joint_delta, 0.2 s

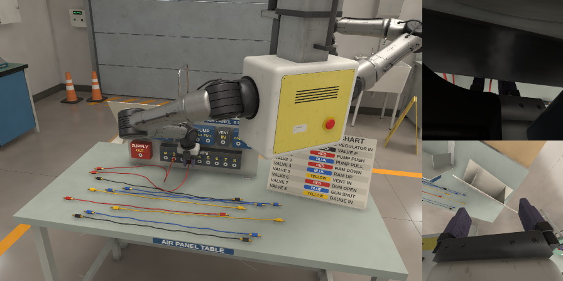R joints 8 114 8 127 119 -88 37, 325 -402 525, 0 0 -100, 0 -100 0, 94. L joints 62 40 -99 99 56 -58 35, 482 169 80, 17 -12 -98, -57 -82 0, 26. Torso joints 523. Base. Camera -765 652 828, 82 -39 -43, -42 -91 3

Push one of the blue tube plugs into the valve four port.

R498501501498500501499500 L503496501497504496497501 B500500500
